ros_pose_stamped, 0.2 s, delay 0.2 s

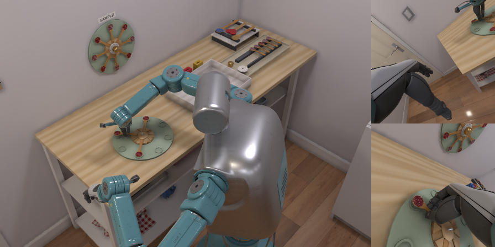R 609 -177 831, 2 0 -100, 28 -96 0, 6, tips 15 36 124, 24 57 125, 7 56 126. L 457 305 972, 0 0 -100, -97 26 0, 96, tips 15 12 123, 21 -106 124, 4 -106 125. Base. Camera -88 978 2120, 24 -69 -68, -95 -31 -2
right_pose: {position: {x: 0.6088, y: -0.1768, z: 0.8313}, orientation: {x: -0.990, y: -0.142, z: -0.010, w: 0.001}}
right_gripper: {position: 0.0056}
right_thumb: {thumb_x: 0.0153, thumb_y: 0.0356, thumb_z: 0.1244}
right_index: {index_x: 0.0235, index_y: 0.0565, index_z: 0.1252}
right_middle: {middle_x: 0.0070, middle_y: 0.0560, middle_z: 0.1256}
left_pose: {position: {x: 0.4566, y: 0.3047, z: 0.9717}, orientation: {x: 0.610, y: -0.793, z: 0.000, w: 0.002}}
left_gripper: {position: 0.0960}
left_thumb: {thumb_x: 0.0152, thumb_y: 0.0120, thumb_z: 0.1231}
left_index: {index_x: 0.0212, index_y: -0.1057, index_z: 0.1242}
left_middle: {middle_x: 0.0041, middle_y: -0.1062, middle_z: 0.1253}
base: {forward: 0.0000, left: 0.0000, turn_left: 0.000}

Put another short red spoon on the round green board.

right_pose: {position: {x: 0.6090, y: -0.1768, z: 0.8277}, orientation: {x: -0.990, y: -0.142, z: -0.010, w: 0.001}}
right_gripper: {position: 0.0000}
right_thumb: {thumb_x: 0.0156, thumb_y: 0.0489, thumb_z: 0.1203}
right_index: {index_x: 0.0225, index_y: 0.0509, index_z: 0.1233}
right_middle: {middle_x: 0.0061, middle_y: 0.0482, middle_z: 0.1218}
base: {forward: 0.0001, left: 0.0000, turn_left: 0.000}
